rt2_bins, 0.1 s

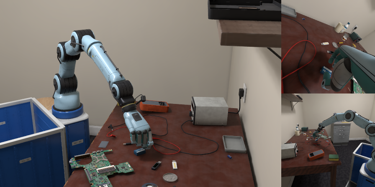R 236 -859 33, 0 0 -100, -1 -100 0, 21, tips 20 29 128, 20 83 129, 8 52 89, -12 48 79, -26 47 71. Camera -495 -1906 769, 53 77 -36, 82 -57 0

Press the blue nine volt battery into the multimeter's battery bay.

0 128 128 124 128 128 128 207 128 128 128 128 128 128 128 128 128 128 128 128 128 128 128
